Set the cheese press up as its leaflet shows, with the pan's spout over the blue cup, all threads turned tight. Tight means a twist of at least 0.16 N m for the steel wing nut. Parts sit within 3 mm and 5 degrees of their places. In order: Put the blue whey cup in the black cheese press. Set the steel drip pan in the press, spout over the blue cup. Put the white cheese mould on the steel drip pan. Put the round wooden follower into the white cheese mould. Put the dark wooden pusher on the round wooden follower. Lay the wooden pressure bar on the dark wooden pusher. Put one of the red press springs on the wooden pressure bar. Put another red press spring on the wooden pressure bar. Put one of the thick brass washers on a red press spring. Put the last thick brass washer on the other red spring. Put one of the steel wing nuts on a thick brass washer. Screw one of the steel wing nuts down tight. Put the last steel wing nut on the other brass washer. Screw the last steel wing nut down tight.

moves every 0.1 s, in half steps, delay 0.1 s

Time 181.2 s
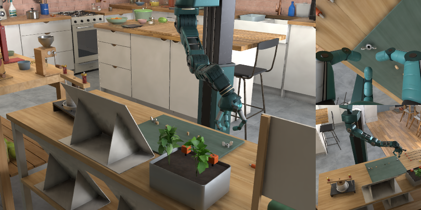C521 R574659601501600495411503546034t500475637i522513636m478512637e549607677

R500502500
R500512500e500512500
R500526500e500528500
R500536500e500540500
R500534500e500536500
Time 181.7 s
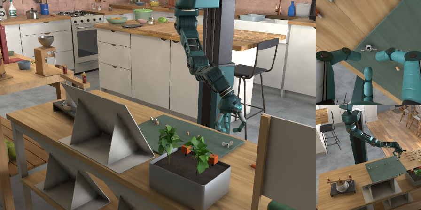C521 R574663601501600495411503546034t500475637i522513636m478512637e549612677

R500522500e500522500
hold
hold
R498502500
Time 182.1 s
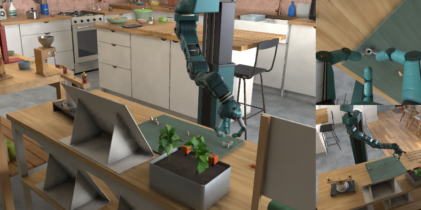C521 R574667601501600495411503546034t500475637i522513636m478512637e549615677

R498518500500500502500
R498536500
R500548502
R500548500
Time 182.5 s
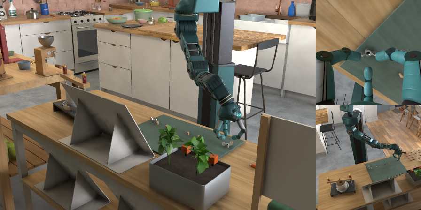C521 R574672601500600495411502546034t500475637i522513636m478512637e549615677

R498536500
R498524500
R500512500
hold
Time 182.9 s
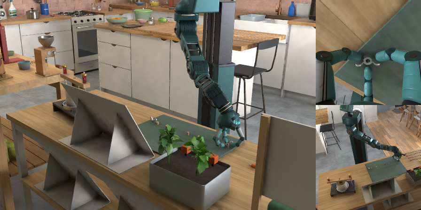C521 R574679601500600495411502546034t500475637i522513636m478512637e549614677

hold
hold
Rt500503500i498499500m503499500
Rt500505500i496498500m504497500
hold
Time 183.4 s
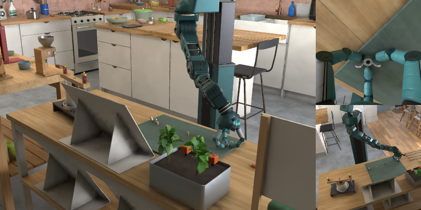C521 R574679601500600495411502546030t500477637i521512636m480511637e549615677

Rt500504500i496498500m505497500
Rt500503500i496498500m504497500
Rt500503500i496498500m505497500
Rt500504500i496497500m505497500
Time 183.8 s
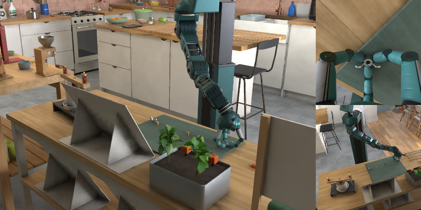C521 R574679601500600495411502546020t500482637i517510637m485509637e549615677

Rt500504500i496497500m502499500
Rt500499500i495497500m500500499
hold
Rt500500499i499499499m502499499
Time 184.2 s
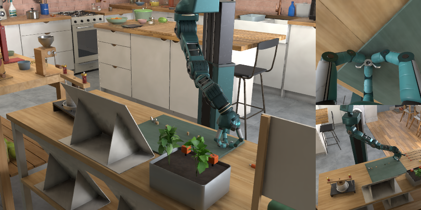C521 R574679601500600495411502546017t500482637i513507637m485509637e549615677

Rt500504498i497498497m505497497
Rt500506497i495497495m508496495
Rt500506497i493496495m509495495
hold
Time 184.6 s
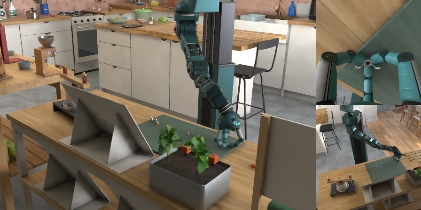C521 R574679601500600495411502546014t500485636i512507636m486508637e549615677

Rm508495495
R500496500
R498478500
R492458503500502502500
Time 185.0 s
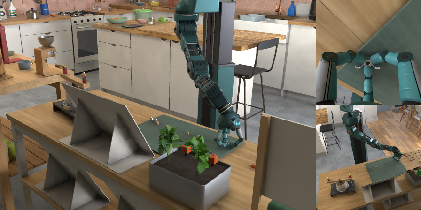C521 R574678601500600495411503546013t500485636i512507636m486508637e549615677

R468440513500506500500
R443432524500510500500
R420434533498514500500
R409442538498518500500
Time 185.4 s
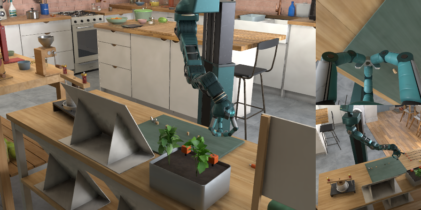C521 R564664605500600493414503551013t500485636i512507636m486508637e544624681

R405450544498520500500
R405452544498520500500
R404458548496520500500
R404458550494522501500
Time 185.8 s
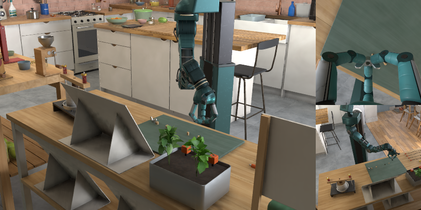C521 R544654614499599490422506563013t500485636i512507636m486508637e534632687

R404462552492524501500
R404462550490524501500
R404462552488526501500
R404462552486526502500
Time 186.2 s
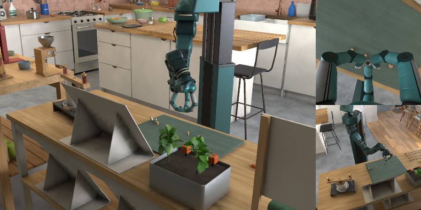C521 R524646624496598482435512575013t500485636i512507636m486508637e525638694

R403466556484528502500
R405466556481528504500
R407466556481530504500
R407468556479530506500i494498496m509496494
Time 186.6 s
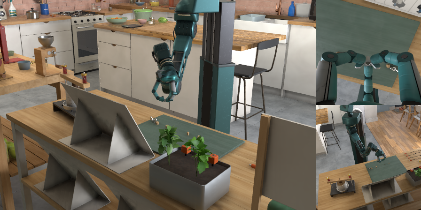C521 R504638636489595470451521584013t500485636i512507636m486508637e516642702

R407468556479530508500
R407470558479530508500
R409470558479532508500
R409472558481534508500
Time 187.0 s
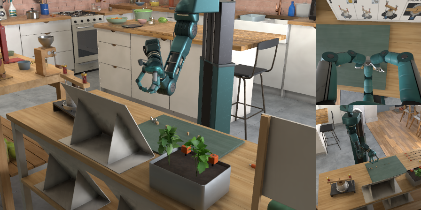C521 R484632648477588459469534589013t500485636i512507636m486508637e509646711

R409472558485534506500
R409472558487532507500i494498497m509496494
R407472558489532505500
R407472558494532501500
